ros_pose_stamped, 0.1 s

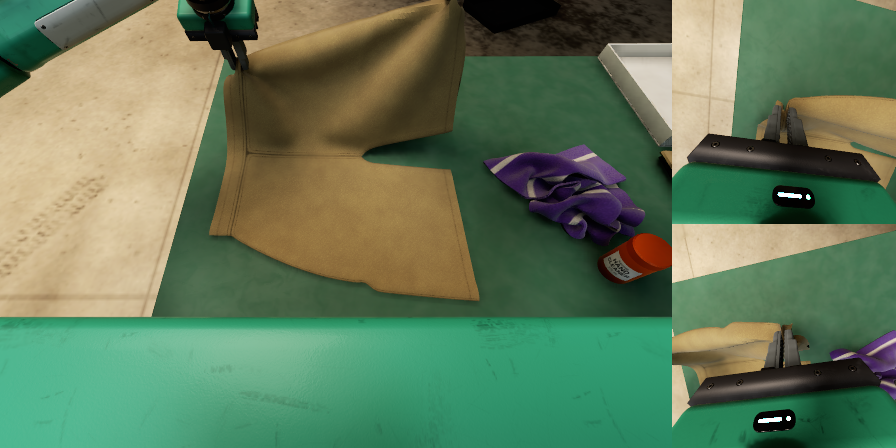R 677 -184 1064, 42 0 -91, -1 -100 -1, 4. L 676 183 945, 30 -1 -96, 1 -100 1, 10. Base. Head 0 60. Camera 121 0 1304, 49 0 -87, 0 -100 0
right_pose: {position: {x: 0.6771, y: -0.1836, z: 1.0635}, orientation: {x: -0.976, y: 0.004, z: -0.216, w: 0.002}}
right_gripper: {position: 0.0037}
left_pose: {position: {x: 0.6762, y: 0.1826, z: 0.9452}, orientation: {x: 0.989, y: 0.005, z: 0.150, w: 0.004}}
left_gripper: {position: 0.0103}
base: {forward: 0.0000, left: 0.0000, turn_left: 0.000}
head: {pan: 0.000, tilt: 1.050}

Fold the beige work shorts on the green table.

right_pose: {position: {x: 0.6787, y: -0.1834, z: 1.0624}, orientation: {x: -0.977, y: 0.004, z: -0.214, w: 0.002}}
right_gripper: {position: 0.0000}
left_pose: {position: {x: 0.6773, y: 0.1822, z: 0.9445}, orientation: {x: 0.989, y: 0.005, z: 0.149, w: 0.004}}
left_gripper: {position: 0.0050}
base: {forward: 0.0000, left: 0.0001, turn_left: 0.000}
